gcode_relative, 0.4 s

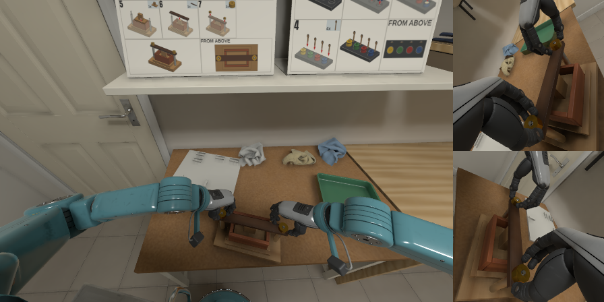R 353 -124 143, 0 0 -100, 57 82 0, 34, tips 15 23 124, 23 73 125, 6 72 125. L 356 67 143, 1 0 -100, -71 70 -1, 19, tips 15 -28 124, 24 -62 125, 6 -64 125. Base. Head 11 43. Camera 144 15 625, 72 13 -68, 18 -98 0

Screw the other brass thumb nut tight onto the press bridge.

T1 G91 G1 X-1.1 Y-0.1 Z0.1 A0.0 B0.0 C0.0 S34.4
T1 M100 (thumb) 0.1 -3.4 0.7
T1 M100 (index) 0.0 -2.0 0.0
T1 M100 (middle) 0.0 0.7 0.8
T2 G91 G1 X0.0 Y0.0 Z0.0 A0.0 B0.0 C0.0 S4.3
